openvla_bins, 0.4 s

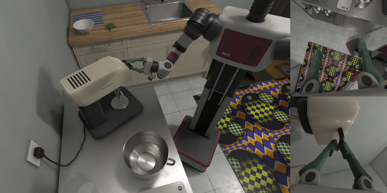R -87 -173 892, -96 -8 -25, 22 -76 -62, 10. L 586 -96 432, -32 79 53, -71 -57 42, 100. Camera 878, -2 -63 -78

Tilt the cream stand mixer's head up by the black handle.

112 103 78 143 143 116 0 128 128 128 128 128 128 255
